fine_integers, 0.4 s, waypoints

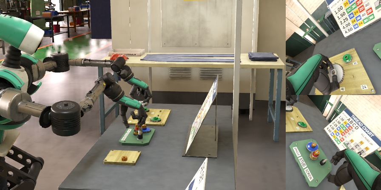R 570 -26 87, 5 1 -100, 98 19 5, 35, tips 15 22 124, 24 72 125, 7 72 125, -10 41 66, -22 39 60. L 624 322 83, 0 1 -100, -100 -5 0, 9, tips 18 -29 107, 18 -62 109, 6 -44 64, -10 -41 57, -21 -40 52. Camera 497 -1736 619, 6 97 -23, 100 -7 -2
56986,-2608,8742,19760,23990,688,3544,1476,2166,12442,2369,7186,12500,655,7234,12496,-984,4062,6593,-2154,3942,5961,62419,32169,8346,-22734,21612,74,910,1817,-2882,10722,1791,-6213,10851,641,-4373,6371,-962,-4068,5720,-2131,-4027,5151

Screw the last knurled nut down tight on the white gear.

54357,-11465,8742,18637,25035,399,3614,1424,2019,12386,2385,7131,12543,653,7213,12490,-986,4087,6635,-2097,3968,5894,61721,22171,8346,-21448,22876,91,0,1816,-3727,10226,2002,-4973,10171,641,-4448,6249,-1007,-4305,5579,-2152,-4174,5116
